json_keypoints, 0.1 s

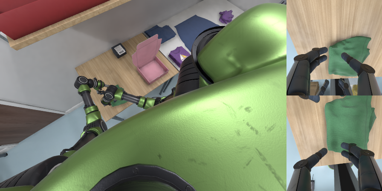R 407 85 878, 13 -4 -99, 0 -100 4, 34, tips 0 -26 146, 12 25 147, -12 25 146. L 533 84 878, -7 -4 -100, -9 -100 4, 35, tips 0 26 146, 12 -25 146, -12 -26 146. Base. Camera 77 -28 1700, 26 -18 -95, -56 -83 0
{"right": {"points": [391.2, 89.8, 997.1, 406.8, 112.4, 877.1, 406.7, 58.1, 879.2], "thumb": [0.0, -26.4, 145.6], "index": [11.5, 25.2, 146.9], "middle": [-11.5, 25.0, 146.3]}, "left": {"points": [541.7, 88.6, 997.9, 530.4, 57.2, 879.5, 535.2, 111.5, 877.2], "thumb": [0.0, 26.4, 145.5], "index": [11.5, -24.9, 146.5], "middle": [-11.5, -25.6, 146.2]}, "base": [0.0, 0.0, 0.000]}

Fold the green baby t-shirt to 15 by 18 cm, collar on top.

{"right": {"points": [392.2, 102.4, 988.2, 407.2, 117.5, 867.0, 405.7, 63.4, 872.3], "thumb": [0.0, -26.7, 145.5], "index": [11.5, 25.8, 146.9], "middle": [-11.5, 25.1, 146.2]}, "left": {"points": [536.0, 98.0, 989.7, 521.9, 60.3, 873.3, 528.1, 114.8, 868.0], "thumb": [0.0, 27.2, 146.2], "index": [11.5, -24.8, 146.5], "middle": [-11.5, -25.6, 146.1]}}
